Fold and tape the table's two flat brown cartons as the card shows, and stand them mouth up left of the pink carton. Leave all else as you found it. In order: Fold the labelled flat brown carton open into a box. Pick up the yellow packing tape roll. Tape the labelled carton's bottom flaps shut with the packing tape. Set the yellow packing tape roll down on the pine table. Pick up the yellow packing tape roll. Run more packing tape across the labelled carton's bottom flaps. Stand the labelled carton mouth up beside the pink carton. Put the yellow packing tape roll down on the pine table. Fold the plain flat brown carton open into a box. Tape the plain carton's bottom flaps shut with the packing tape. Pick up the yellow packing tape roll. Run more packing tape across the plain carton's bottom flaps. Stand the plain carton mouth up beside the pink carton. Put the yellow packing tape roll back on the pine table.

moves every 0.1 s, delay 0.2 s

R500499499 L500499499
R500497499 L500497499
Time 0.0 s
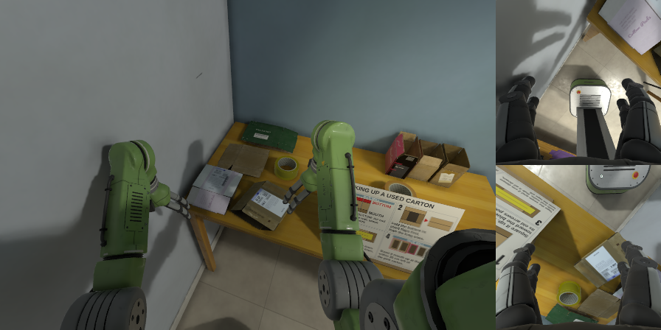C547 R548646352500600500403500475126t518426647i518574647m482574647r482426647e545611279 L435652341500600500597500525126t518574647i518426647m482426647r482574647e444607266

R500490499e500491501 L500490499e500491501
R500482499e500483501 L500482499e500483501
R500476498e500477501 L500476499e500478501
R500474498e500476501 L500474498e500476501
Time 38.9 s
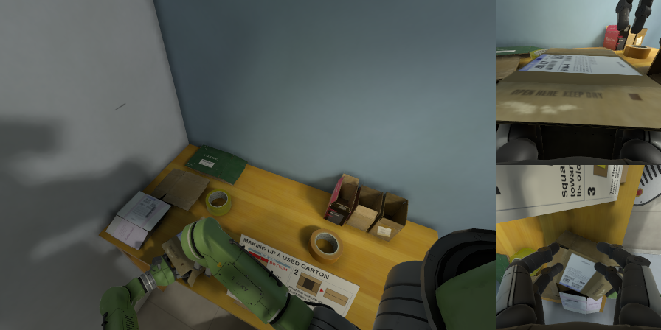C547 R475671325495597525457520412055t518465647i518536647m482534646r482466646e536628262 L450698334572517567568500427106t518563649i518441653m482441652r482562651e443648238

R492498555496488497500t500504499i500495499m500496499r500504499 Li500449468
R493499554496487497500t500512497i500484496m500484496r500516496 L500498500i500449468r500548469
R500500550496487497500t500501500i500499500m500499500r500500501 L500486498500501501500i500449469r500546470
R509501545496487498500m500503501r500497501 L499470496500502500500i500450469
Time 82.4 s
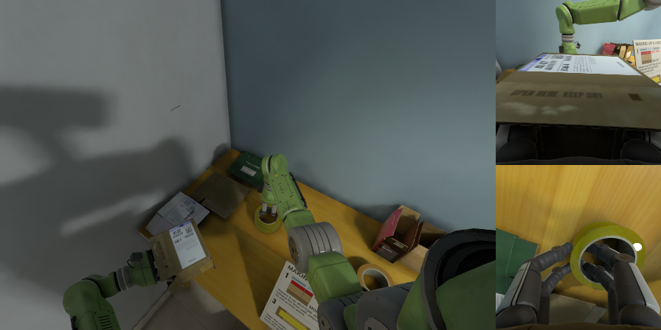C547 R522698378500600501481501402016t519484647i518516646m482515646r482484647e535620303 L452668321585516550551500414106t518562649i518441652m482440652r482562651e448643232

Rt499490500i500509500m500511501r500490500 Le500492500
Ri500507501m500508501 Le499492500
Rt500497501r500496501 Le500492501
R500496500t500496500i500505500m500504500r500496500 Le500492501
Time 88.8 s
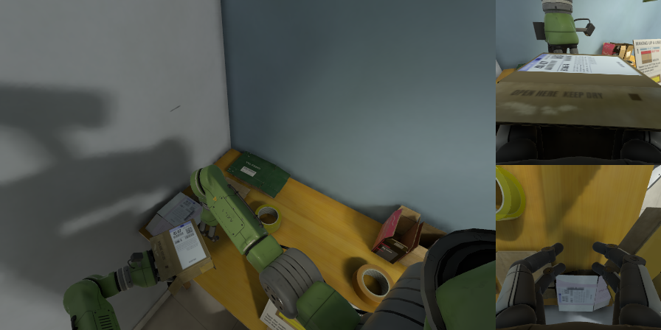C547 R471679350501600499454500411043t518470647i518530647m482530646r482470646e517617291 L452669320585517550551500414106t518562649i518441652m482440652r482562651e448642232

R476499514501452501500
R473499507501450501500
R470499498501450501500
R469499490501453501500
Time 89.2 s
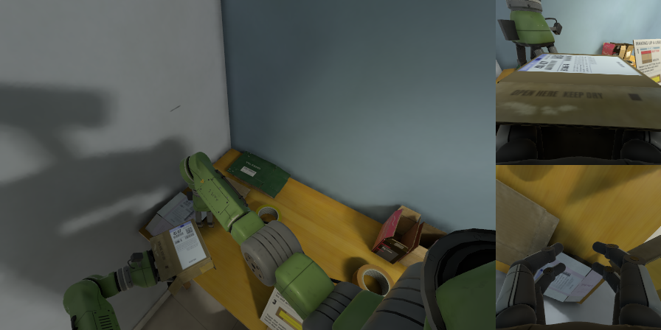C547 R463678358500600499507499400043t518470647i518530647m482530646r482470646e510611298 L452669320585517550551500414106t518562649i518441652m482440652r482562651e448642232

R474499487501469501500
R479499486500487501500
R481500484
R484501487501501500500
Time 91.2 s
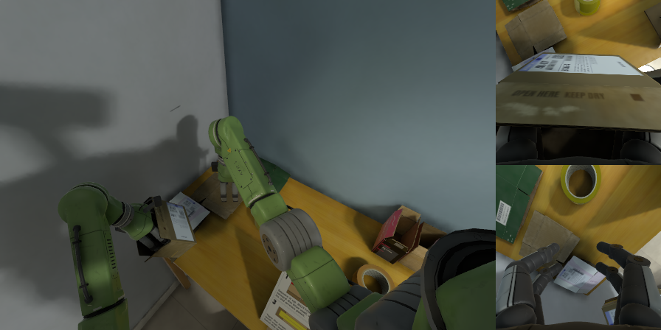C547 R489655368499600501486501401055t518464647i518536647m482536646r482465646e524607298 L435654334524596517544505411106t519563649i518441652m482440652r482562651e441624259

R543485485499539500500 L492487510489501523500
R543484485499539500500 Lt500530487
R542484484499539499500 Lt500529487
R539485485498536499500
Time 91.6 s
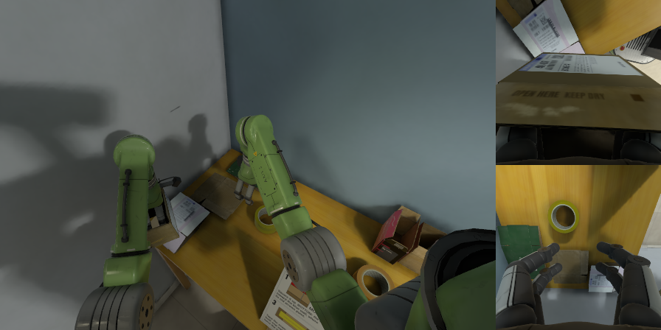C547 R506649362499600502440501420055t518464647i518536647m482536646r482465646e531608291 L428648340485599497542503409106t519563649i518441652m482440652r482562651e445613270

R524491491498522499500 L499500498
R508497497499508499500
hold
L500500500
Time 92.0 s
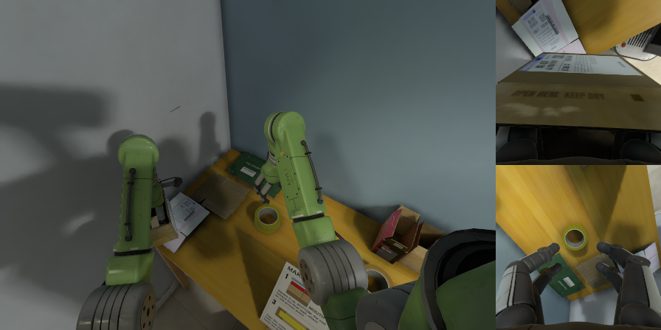C547 R521643358499600501409500458055t518464647i518536647m482536646r482465646e537607287 L428647340484599497541504409106t519563649i518441652m482440652r482562651e445613271

Lt499528488
hold
R500499497 L500499497
hold
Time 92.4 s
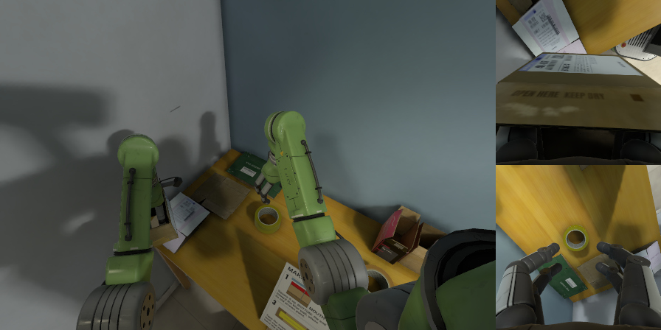C547 R521643357500600500409500458055t518464647i518536647m482536646r482465646e537607286 L428648340484599497541504409106t519563649i518441652m482440652r482562651e445613270

hold
R500500499 L500499499
hold
hold
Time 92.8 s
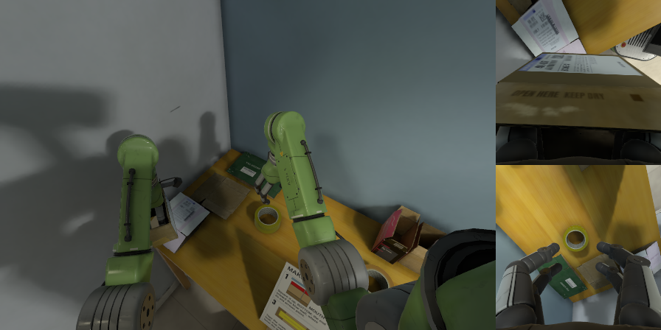C547 R521643357500600500409500458055t518464647i518536647m482536646r482465646e537607286 L428648340484599497541504409106t519563649i518441652m482440652r482562651e445613270

Lt499527489
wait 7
Lm500450469
hold
hold
Lm500449469
Lt499528488
hold
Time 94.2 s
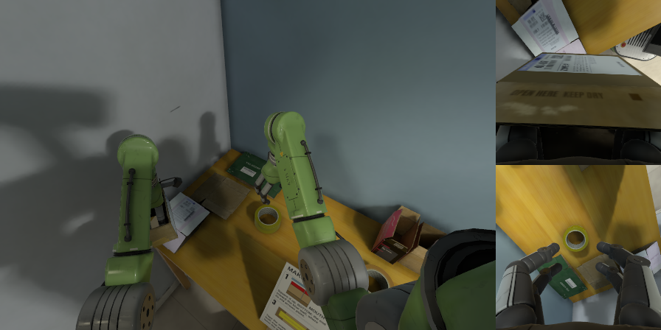C547 R521643357500600500409500458055t518464647i518536647m482536646r482465646e537607286 L428648340484599497541504409106t519562649i518440652m482440652r482562651e445613270

hold
hold
hold
hold
hold
Lt498528488
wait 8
B501500495
Lt498529488 B501501487
B502502477
B503502468
Lt498529487 B504502460
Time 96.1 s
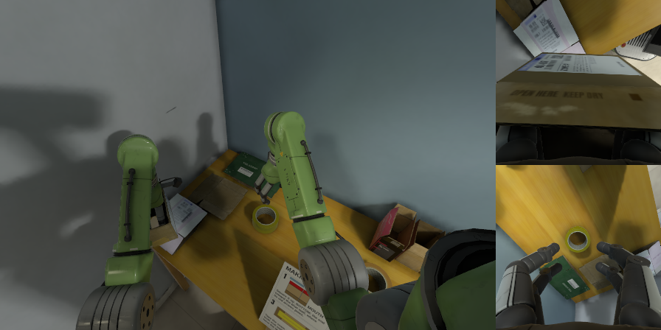C547 R521643357500600500409500458055t518464647i518536647m482536646r482465646e537607286 L428648340484599497541504409106t519562649i518440652m482440652r482562651e445613270

B504502452
B505503444
B506503438
B506503432
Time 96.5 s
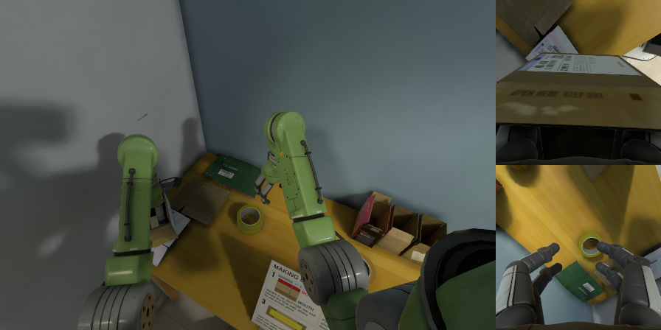C547 R521643357500600500409500458055t518464647i518536647m482536646r482465646e536607287 L428648340484599497541504409106t519562649i518440652m482440652r482562651e445613268

B506504427
Lt498530487 B507504423
R500499498 B507504421
B507504420
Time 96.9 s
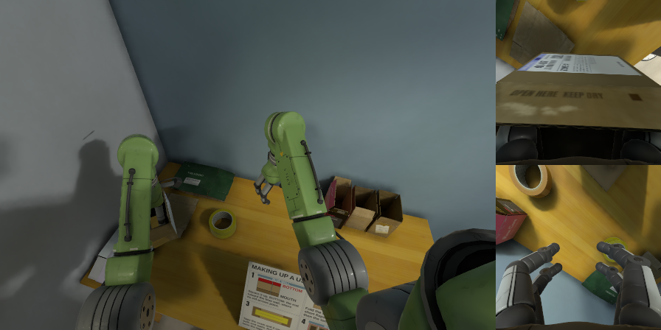C547 R521643357500600500409500458055t518464647i518536647m482536646r482465646e537607286 L428648340484599497541504409106t518562649i518440652m482440652r482562651e445613270

B507504420
B507504421
B507504422
B507503425
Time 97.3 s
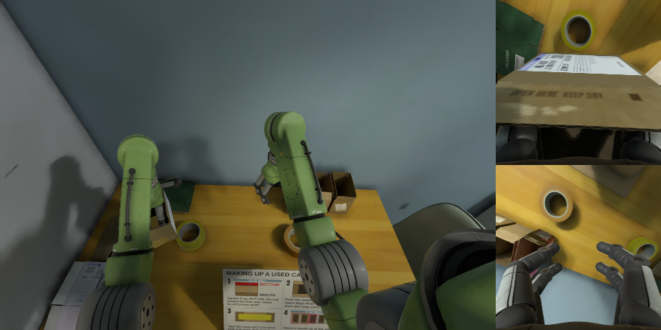C547 R521643357500600500409500458055t518464647i518536647m482536646r482465646e536607287 L428648340484599497541504409106t518562649i518440652m482440652r482562651e444613268

B506503430
B506503435
B505503441
Lt498530486 B505503448
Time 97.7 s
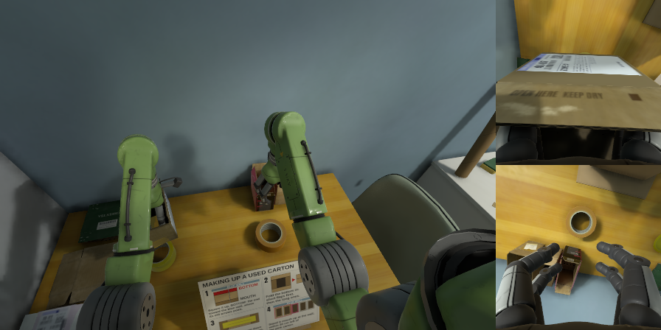C547 R521643357500600500409500458055t518464647i518536647m482536646r482465646e537607286 L428648340484599497541504409106t518562649i518440652m482440652r482562651e445613270

B504503455
B503502463
B502501473
B502501482
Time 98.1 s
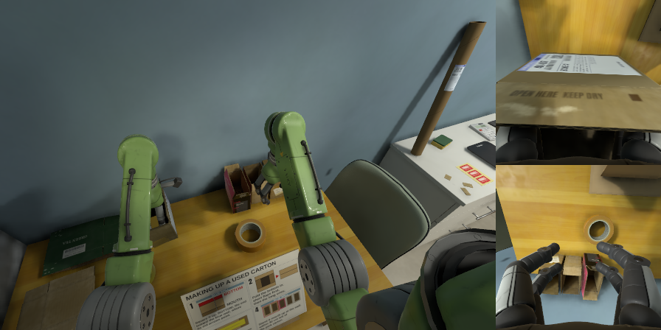C547 R521643357500600500409500458055t518464647i518536647m482536646r482465646e536607286 L428648340484599497541504409106t518562649i518440652m482440652r482562651e445613269

Lt498530487 B501500491
hold
hold
Lt498529488
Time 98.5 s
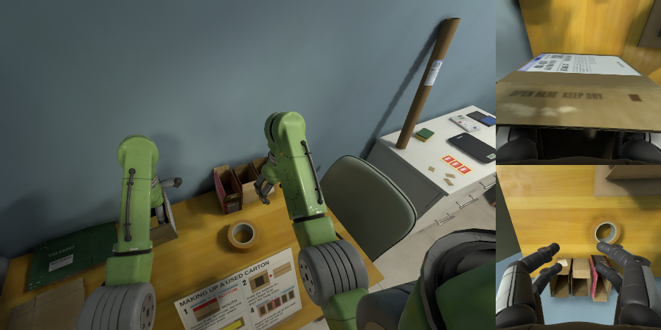C547 R521643357500600500409500458055t518464647i518536647m482536646r482465646e537607286 L428648340484599497541504409106t518562649i518440652m482440652r482562651e445613270

hold
hold
hold
Lt498528488
hold
hold
hold
Lt498528489
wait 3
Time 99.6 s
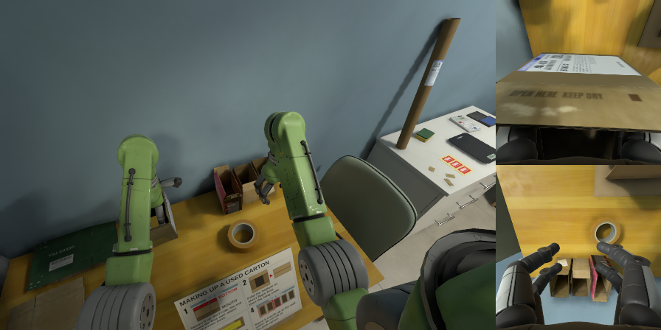C547 R521643357500600500409500458055t518464647i518536647m482536646r482465646e537607286 L428648340484599497541504409106t518562649i518440652m482440652r482561651e445613270

hold
Lt499528488
hold
hold
Lt499529488
hold
hold
Lt499529487
hold
hold
Lt500530487
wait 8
B499500505
B498501514
B496501526
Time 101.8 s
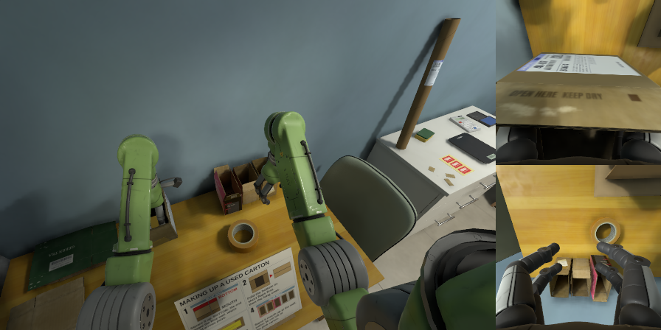C547 R521643357500600500409500458055t518464647i518536647m482536646r482465646e537607286 L428648340484599497541504409106t518562649i518440652m482440652r482562651e445613270

B495501536
Lt501530487 B494502545
B492503554
B491502562
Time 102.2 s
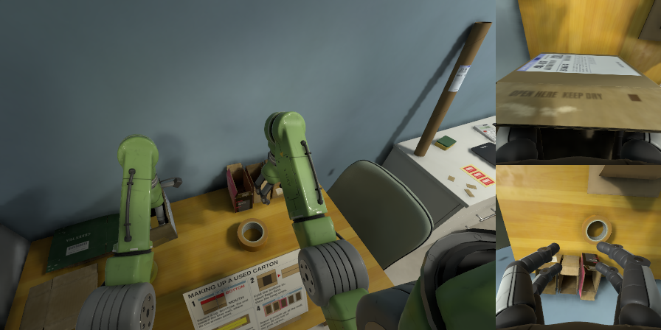C547 R521643357500600500409500458055t518464647i518536647m482536646r482465646e537607286 L428648340484599497541504409106t518562649i518440652m482440652r482562651e445613270

B490502568
B489503573
B489503577
B489503578
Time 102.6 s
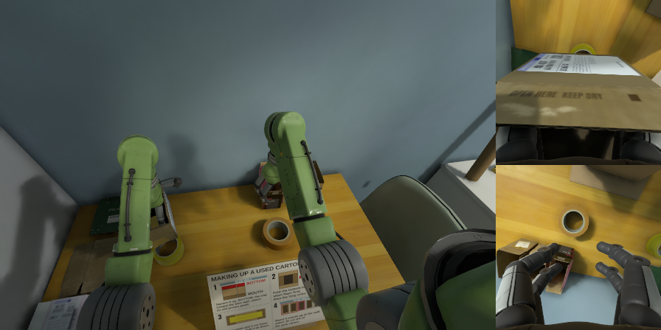C547 R521643357500600500409500458055t518464647i518536647m482536646r482465646e537607286 L428648340484599497541504409106t518562649i518440652m482440652r482562651e445613269

B489503579
B488503578
B489502575
B490502571
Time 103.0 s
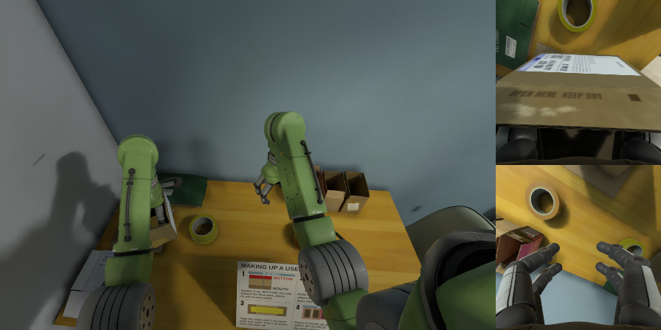C547 R521643357500600500409500458055t518464647i518536647m482536646r482465646e537607286 L428648340484599497541504409106t518562649i518440652m482440652r482561651e445613270

B490502566
B491503560
B493502552
B494502543
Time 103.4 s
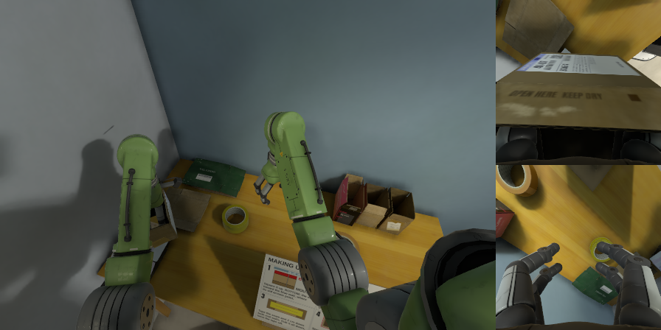C547 R521643357500600500409500458055t518464647i518536647m482536646r482465646e539607286 L428648340484599497541504409106t518562649i518440652m482440652r482561651e446613272

B495501533
B497501523
B498500512
hold
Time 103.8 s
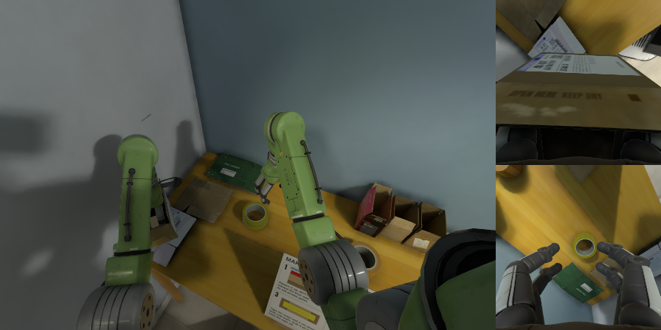C547 R521643357500600500409500458055t518464647i518536647m482536646r482465646e538607286 L429648340484599497541504409106t518562649i518440652m482440652r482561651e446613271

Lt502529487
hold
hold
Lt502529488
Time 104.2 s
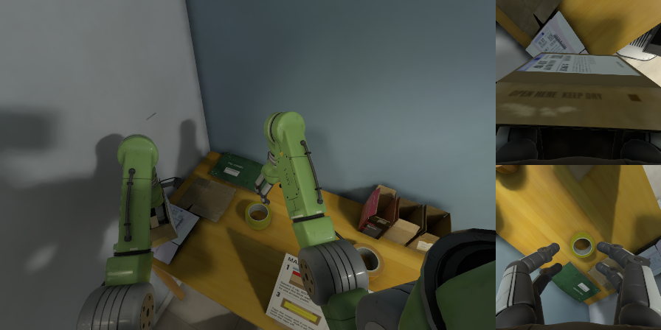C547 R521643357500600500409500458055t518464647i518536647m482536646r482465646e537607286 L428648340484599497541504409106t518562649i518440652m482440652r482562651e445613270

hold
hold
hold
Lt501528489
hold
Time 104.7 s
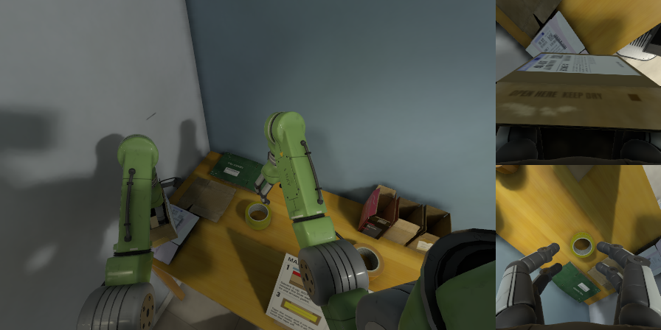C547 R521643357500600500409500458055t518464647i518536647m482536646r482465646e537607286 L428648340484599497541504409106t519562649i518440652m482440652r482561651e445613270

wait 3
R497506503500493500500t500503500i500497500m500497500r500503500 L502505496510507497500
R493514507500486500500t500505500i500495500m500495500r500505500e498503505 L505510493520513494500e499537464
R490517509500483500500 L505512490524517492500t501527489
R489518510501482500500t500501500i500499500m500499500r500501500 L505512490528519492500
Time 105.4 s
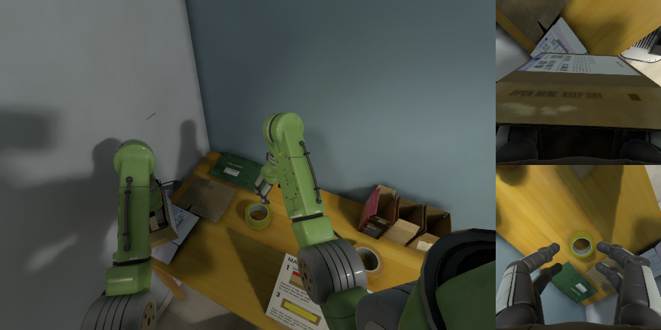C547 R520645358500600500412500452053t518466647i518535647m482535646r482466646e537607286 L429649339487599508535512407106t519562649i518440652m482439652r482561651e445617267

R489520511501480500500t500507498i500490498m500490498r500510498e497506506 L506515490530520491500e504535440
R489521512501479500500t500501500i500498500m500499500r500501500 L506515491531521491500
R489521512500479501500t500505499i500493499m500494499r500507499 L506515492531521491500
R489521512500479501500t500498501i500503501m500502501r500497501 L506515493531521491500
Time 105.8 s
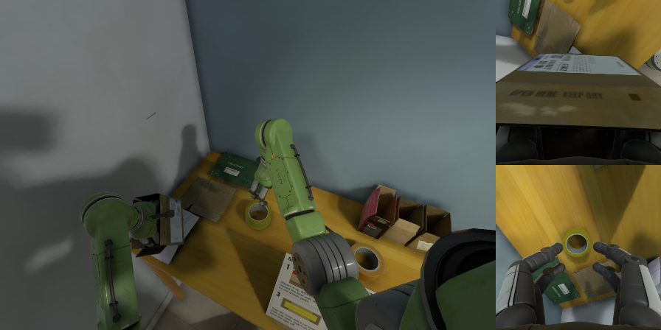C547 R516654364501600500430500429041t518472646i518528646m482529646r482472646e535608291 L432655337508587548512547413106t519562649i518440652m482439652r482561651e446634244

R489522513501479500500 L506516493531521491500
R489522513501479500500e494517512 L505516493531521490500e509505488
R489521512501479501500 L505517493531521490500
R490521512501479501500m500501500 L505517494531520490500t500527489
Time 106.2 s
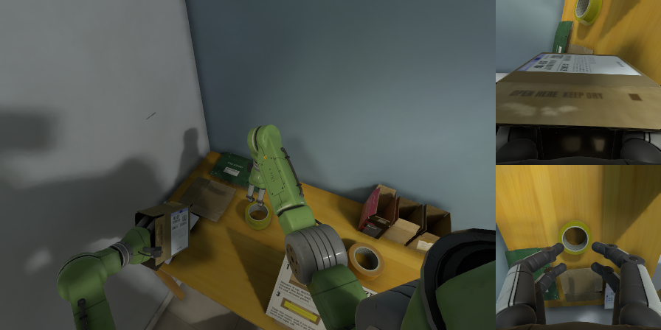C547 R510664370500600499459499409043t518471646i518529647m482529646r482471646e531613298 L436662334542551576496584446106t519562649i518440652m482439652r482561651e453642224

R489521512501479501500 L506517495531520491500
R489521512501479500500 L506517495531521491500
R491517509501483500500 L504513496526517492500
R495508504501491501500 L501505498514508496500
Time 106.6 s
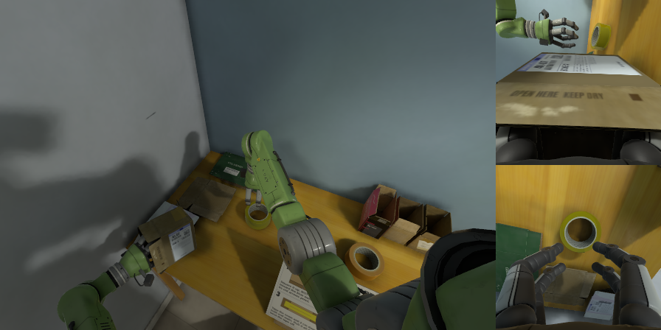C547 R506673375500600499485499401043t518470647i518530647m482530646r482471647e530614302 L439668332566513574499599484106t519562649i518440652m482439652r482561651e451645228

hold
hold
R502499498
hold
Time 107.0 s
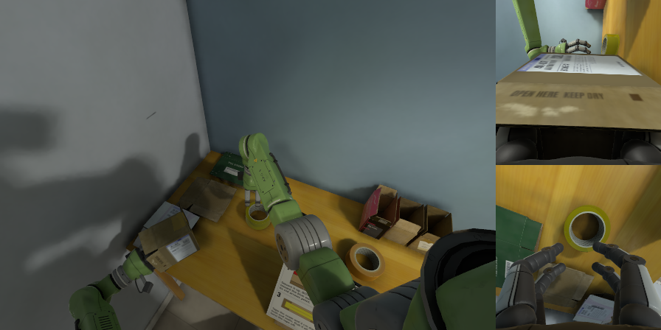C547 R504676377500600500497500400043t518470647i518530647m482530646r482471647e529614303 L440670331574496567503600503106t519562649i518440652m482439652r482561651e444646236

Lt499526489
L501500501
L501500500
hold
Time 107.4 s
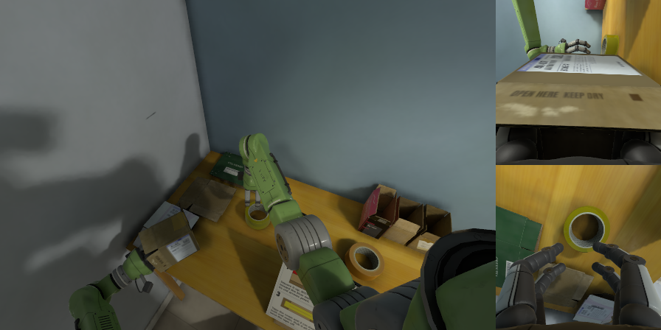C547 R504676377500600500497500400043t518470647i518530647m482530646r482471647e529615304 L440670331574496567503600502106t519562649i518440652m482439652r482561652e444646236

Lt499526490
hold
hold
hold
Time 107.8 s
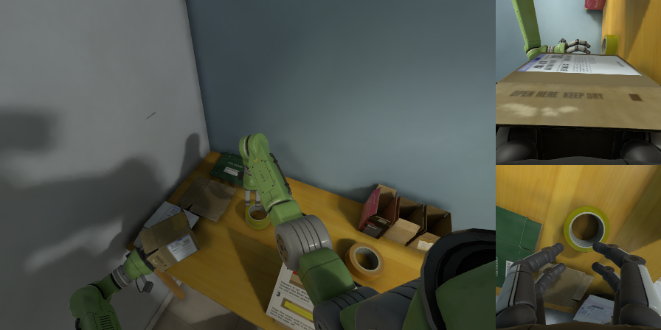C547 R504676377500600500497500400043t518470647i518530647m482530646r482471647e528615304 L440670331574496567503600502106t519562649i518440652m482439652r482561652e443646236

hold
hold
hold
hold
hold
Lt498527489
hold
hold
hold
hold
hold
hold
hold
hold
hold
hold
hold
hold
hold
hold
Lt498528488
hold
hold
Lt497528488
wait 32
Lt497529488
hold
hold
hold
hold
hold
hold
hold
hold
hold
hold
Lt498529487
hold
hold
Lt498530487
hold
hold
hold
hold
hold
hold
hold
hold
hold
Lt499529488
hold
hold
hold
hold
R512520507 L511499500
R521541514 L522500500
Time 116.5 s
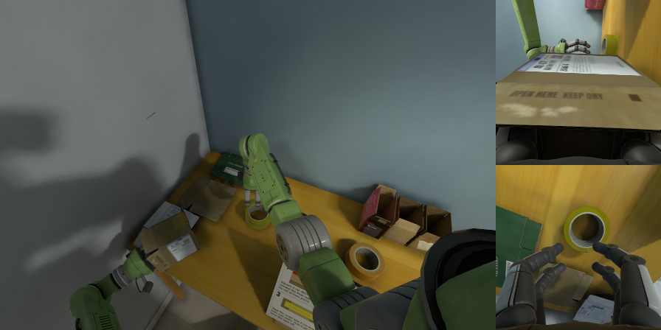C547 R504676377500600500497500400043t518470647i518530647m482530646r482471647e528615304 L440670331574496567503600502106t518562649i518440652m482439652r482561652e443646236

R518548512 L527500500
R509544506501500500500 L526500500
R504532501 L525499499
R501517499t500503500i500497500m500497500r500503500 L523499499500501500500
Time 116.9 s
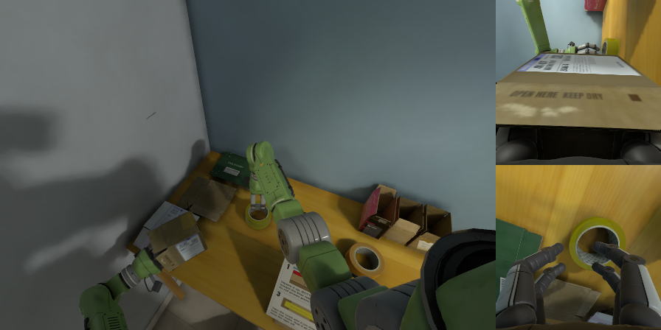C547 R510690381500600499497499400043t518470647i518530647m482530646r482470647e530618308 L448670332574496567503600502106t518562649i518440652m482439652r482561652e447646233

R500507499t500505500i500495500m500495500r500505500 L514500498
Ri500495500
Rt500505500i500495500m500495500r500505500 Lt500529487
Rt500505500i500495500m500495500r500505500
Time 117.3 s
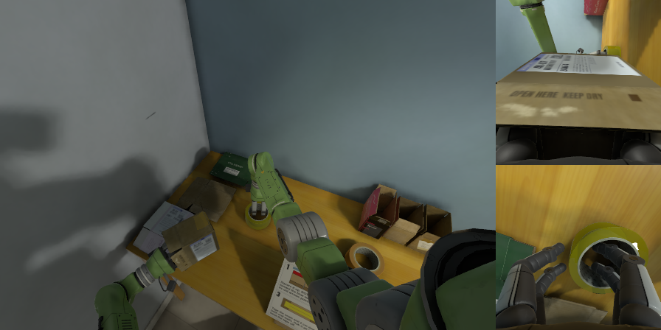C547 R511700382500600500497500400037t518474647i518527647m482527646r482474647e530620309 L457670332575497566503600502106t518562649i518440652m482439652r482561652e450646229

Rt500505500i500495500r500505500 Lt500529488
Rt500505500i500495500m500495500r500505500
Rt500505500i500495500m500495500r500505500
Rt500505500i500495500r500505500
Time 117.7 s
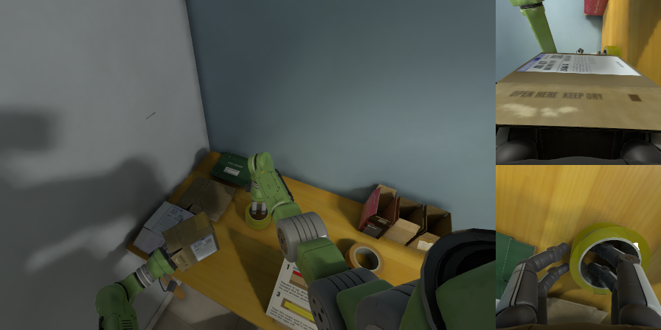C547 R511700382500600500497500400025t518480646i518521647m482522646r482479646e530620309 L457670332575496566503600502106t518562649i518440652m482439652r482561652e450646229

Rt500505500i500495500m500495500r500505500
Rt501500500i500495500m500495500r500505500
Rt500499500i500499500r500505500
Rt500502499i500497499m500499499r500502499
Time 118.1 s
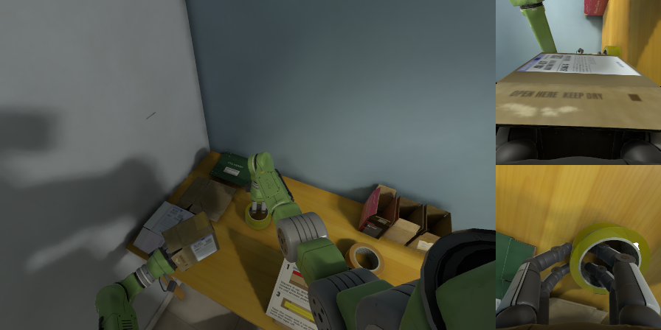C547 R511700382500600500497500400016t518485647i518517647m482517646r482484647e530620309 L457670332575496566503600502106t518562649i518440652m482439652r482561652e450646229

Rt500515494i500480491m500482492r500519491
Rt500526487i500464479m500466480r500535479
Rt500532481i500456469m500457470r500544469
R500498499t500529483i500459473m500461474r500540474
R500493499t500522488i500467481m500468482r500532482
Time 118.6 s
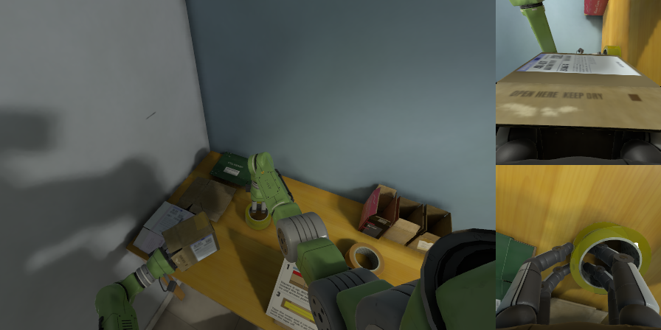C547 R511700382500600500497500400011t519487646i518514646m482514646r482487646e530620309 L457670332575496566503600502106t518562649i518440652m482439652r482561652e450646229

R500484498t499521489i500468482m500469483r500530483
R498467496
R492452494500502500500t499523488i500465480m500467481r500533481e498486494 Le499499501
R480449496500513500500t500526486i500462476m500463477r500536477
